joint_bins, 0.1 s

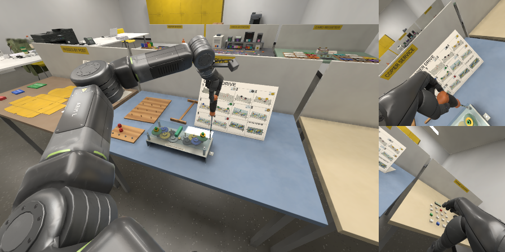R joints -31 63 46 131 58 -53 22, 405 -412 222, 42 2 -91, 91 5 42, 96, tips 15 -12 123, 21 106 124, 4 106 125, -13 107 122, -28 104 102. L joints 113 53 -98 90 78 -71 42, 577 298 292, -1 0 -100, -100 -5 1, 12, tips 15 -26 124, 16 -61 126, 7 -45 62, -11 -43 56, -22 -42 51. Torso joints 290. Base. Head 37 38. Camera 80 51 590, 60 47 -64, 60 -80 -3

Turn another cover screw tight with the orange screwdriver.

128 128 128 128 128 128 128 255 128 128 128 128 128 128 128 128 128 128 128 128 128 128 128 122 128 135 116 153 131 77 0 128 128 128 128 128 128 128 128 128 128 128 128 128 128 128 128 128 128 128 128 128
